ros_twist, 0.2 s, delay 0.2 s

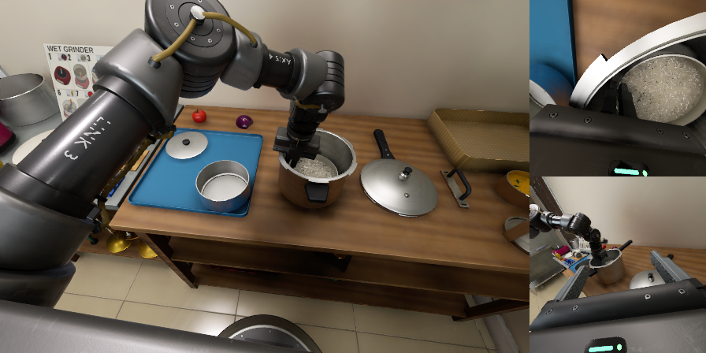R 395 -393 276, 71 70 -7, 70 -71 -8, 110. L 560 -2 59, 1 13 -99, -7 -99 -13, 6. Base. Head 8 49. Camera 127 10 519, 65 9 -76, 13 -99 0

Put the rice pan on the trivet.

right_twist: {linear: {x: 0.000, y: 0.000, z: 0.000}, angular: {x: 0.00, y: 0.00, z: 0.00}}
right_gripper: {position: 0.110}
left_twist: {linear: {x: -0.001, y: -0.001, z: 0.008}, angular: {x: 0.01, y: 0.01, z: 0.00}}
left_gripper: {position: 0.011}
cmd_vel: {linear: {x: 0.000, y: 0.000}, angular: {z: 0.00}}
head: {pan: 0.00, tilt: 0.00}
